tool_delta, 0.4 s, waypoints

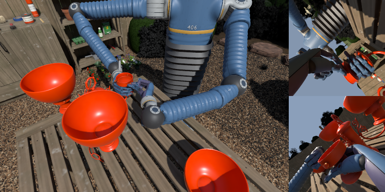R -78 495 564, 83 0 -56, -56 -1 -83, 29, tips 14 3 145, 22 51 143, 6 43 138, -11 57 140. L -75 445 537, -75 0 66, -66 1 -75, 0, tips 22 -30 144, 25 -51 142, 5 -31 68, -8 -29 61. Camera 651, -2 70 71, 100 3 0

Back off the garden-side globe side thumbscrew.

R499500501500500501485t502512501i498488496m500500500r500497499 L501501501500505465500t499492499i498508497m500500500
